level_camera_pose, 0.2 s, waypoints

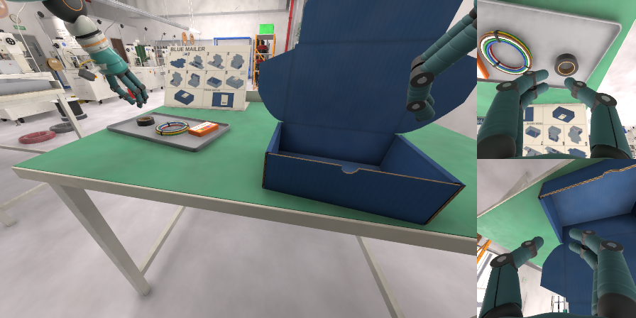R 261 46 191, 27 91 33, -83 5 56, 40, tips 0 -29 145, 12 28 146, -12 28 146. L -333 113 539, 13 93 36, -94 0 34, 24, tips 0 21 145, 12 -20 147, -12 -20 147. Base. Head 25 32. Camera 209, 0 53 85, 100 0 0
R565512298527591533417505556040t500500500i500500500m500500500 L417528385513593536406500534024t500500500i500500500m500500500 B500500500 E500500

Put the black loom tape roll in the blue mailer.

R565512298527591532417505556039m500499500 L417536387512593536406500534024 E499500
